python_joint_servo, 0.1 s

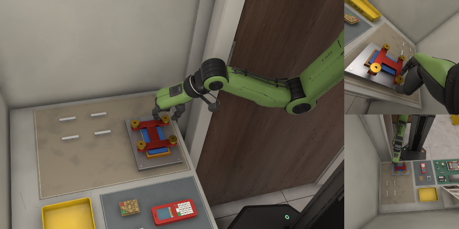R joints 8 9 106 -76 0, 525 -233 882, 1 -16 -99, 100 -2 2, 19, tips 14 23 124, 16 71 125, 7 44 67, -10 41 60. Torso joints 773. Base. Camera 670 477 1706, -15 -65 -74, -99 10 11
arm.servo_j([0.140, 0.158, 1.846, -1.325, -0.001])
arm.gripper.move(0.019)
arm.move_thumb(0.014, 0.023, 0.124)
arm.move_index(0.016, 0.071, 0.125)
arm.move_middle(0.007, 0.044, 0.067)
arm.move_ring(-0.010, 0.041, 0.060)
torso.move(0.773)
base.move(0.000, 0.000, 0.000)

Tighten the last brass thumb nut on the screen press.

arm.servo_j([0.113, 0.136, 1.863, -1.256, -0.300])
arm.move_thumb(0.015, 0.023, 0.124)
arm.move_index(0.015, 0.071, 0.125)
arm.move_middle(0.007, 0.044, 0.073)
arm.move_ring(-0.010, 0.040, 0.066)
